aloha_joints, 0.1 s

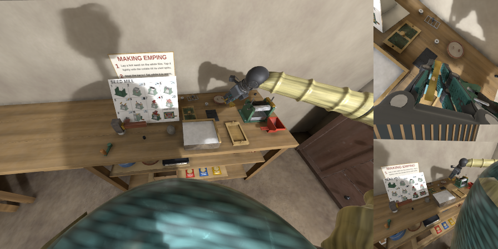R joints 95 54 86 118 73 64 31, 753 -148 207, 46 25 -85, 59 -80 8, 17. Torso joints 632. Camera 126 10 676, 63 10 -77, 15 -99 0
[1.667, 0.941, 1.507, 2.061, 1.282, 1.119, 0.545, 0.15, 0.632]

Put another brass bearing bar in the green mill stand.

[1.682, 0.986, 1.506, 2.011, 1.308, 1.125, 0.553, 0.00, 0.633]
